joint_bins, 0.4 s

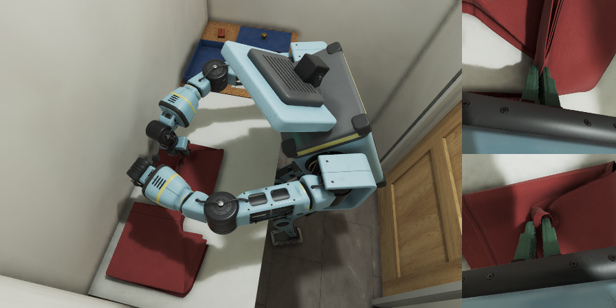R joints 120 2 -100 56 -76 100 -23, 550 -41 44, -30 -16 -94, -93 26 26, 11. L joints 120 16 -98 55 107 -94 -66, 597 134 45, -29 -6 -96, -93 27 26, 5. Torso joints 358. Base. Camera 394 599 1059, -3 -52 -85, -100 5 0

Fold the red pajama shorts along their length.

127 126 128 124 128 129 125 15 127 127 128 125 128 128 127 0 128 128 128 128
